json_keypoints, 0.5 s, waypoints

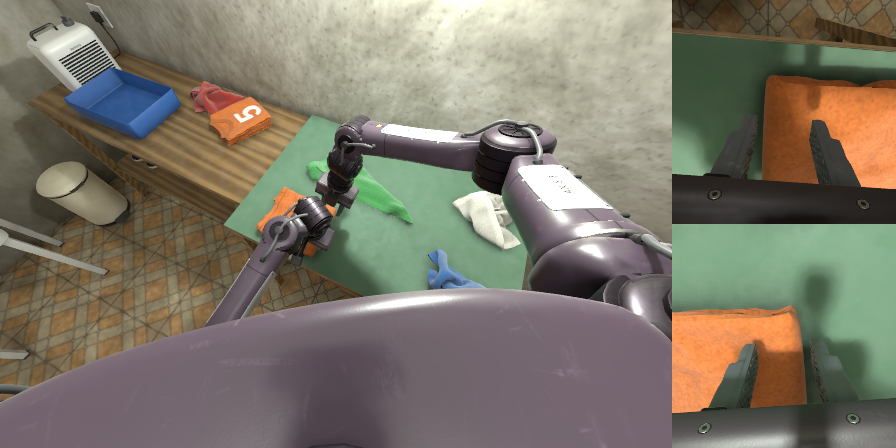R 522 -68 62, 2 18 -98, -58 -80 -16, 42. L 420 6 63, 16 7 -98, 58 80 16, 43. Base. Head -10 62. Camera 119 -12 727, 46 -8 -88, -17 -99 0
{"right": {"points": [519.2, -89.4, 180.4, 539.9, -43.1, 67.3, 503.8, -92.9, 57.5]}, "left": {"points": [400.2, -2.8, 181.0, 438.0, 31.1, 67.9, 401.9, -19.0, 58.1]}, "base": [0.0, 0.0, 0.000], "head": [-0.173, 1.081]}

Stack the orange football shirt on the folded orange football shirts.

{"right": {"points": [517.4, -87.8, 153.1, 540.1, -39.3, 40.4, 500.4, -93.9, 29.7]}, "left": {"points": [398.6, -1.0, 153.7, 437.8, 34.8, 40.9, 398.5, -19.0, 30.4]}, "head": [-0.171, 1.081]}
